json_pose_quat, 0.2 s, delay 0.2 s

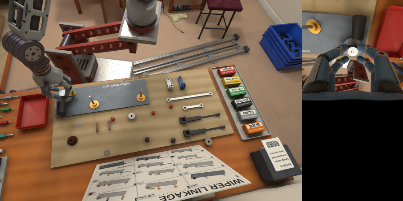R 24 -501 877, 0 0 -100, -92 -39 0, 21, tips 19 -18 147, 18 18 147, -18 18 147, -18 -19 146. Base. Camera 405 -814 1508, 0 46 -89, 99 11 5
{"arm": {"position": [0.024, -0.501, 0.877], "rotation": [0.000, -0.832, 0.554, 0.001], "gripper": 0.021, "thumb": [0.019, -0.018, 0.147], "index": [0.018, 0.018, 0.147], "middle": [-0.018, 0.018, 0.147], "ring": [-0.018, -0.019, 0.146]}, "base": [0.000, 0.000, 0.000]}

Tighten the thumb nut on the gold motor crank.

{"arm": {"position": [0.024, -0.500, 0.877], "rotation": [0.000, -0.995, 0.098, 0.001], "thumb": [0.019, -0.019, 0.147], "index": [0.018, 0.019, 0.147], "middle": [-0.018, 0.019, 0.147]}}
